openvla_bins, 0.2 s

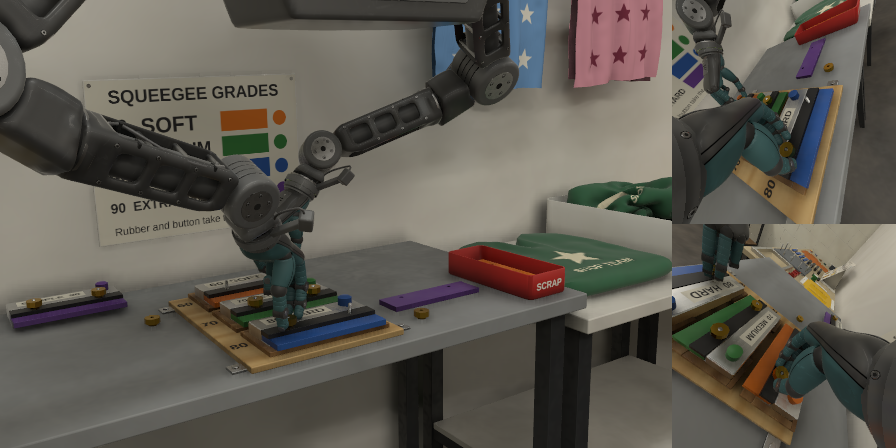R -98 79 1257, 3 98 20, -80 15 -58, 18, tips 14 30 124, 24 62 125, 6 62 125, -10 42 57. L -69 130 1013, 4 98 20, -25 20 -95, 31, tips 15 -24 125, 23 -69 125, 6 -69 125, -10 -40 66. Base. Camera 1236, -3 -98 -21

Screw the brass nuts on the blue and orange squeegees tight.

128 128 127 130 192 141 7 128 128 128 128 128 128 128 128 128 128 128 128 128 128 128 127 65 114 81 128 128 128 128 128 128 128 128 128 128 128 128 128 128 128
